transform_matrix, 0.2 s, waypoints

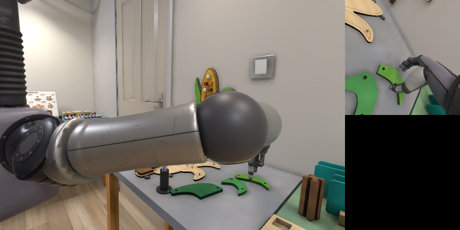R 533 -418 29, 0 0 -100, 100 2 0, 48, tips 13 9 105, 20 70 105, 6 70 105, -8 34 55. Base. Camera -74 -477 286, 84 52 -13, 53 -85 2
matrix: -0.018 1.000 0.001 0.533 1.000 0.018 0.002 -0.418 0.002 0.002 -1.000 0.029; gripper: 0.048; thumb: 0.013 0.009 0.105; index: 0.020 0.070 0.105; middle: 0.006 0.070 0.105; ring: -0.008 0.034 0.055
base: 0.000 0.000 0.000

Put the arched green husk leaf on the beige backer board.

matrix: -0.019 1.000 0.002 0.533 1.000 0.019 0.001 -0.418 0.001 0.002 -1.000 0.012; gripper: 0.050; middle: 0.006 0.069 0.105; ring: -0.008 0.034 0.056
